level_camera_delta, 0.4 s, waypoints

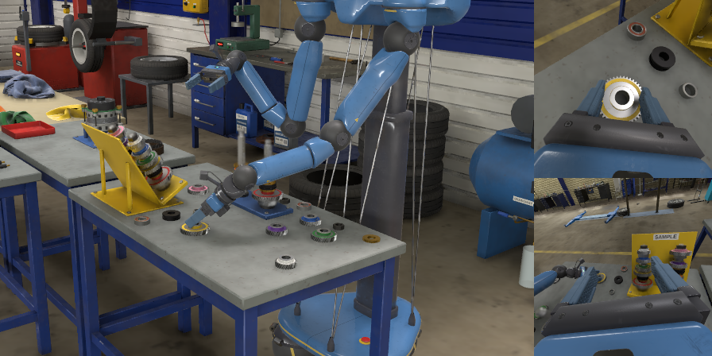R -229 422 2423, -54 31 -78, -82 0 57, 94. L -219 775 2051, -72 67 18, 25 0 97, 61. Base. Camera 815, 0 30 95, 100 -1 0

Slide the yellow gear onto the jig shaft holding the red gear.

R500500500 L500505500 B500500500
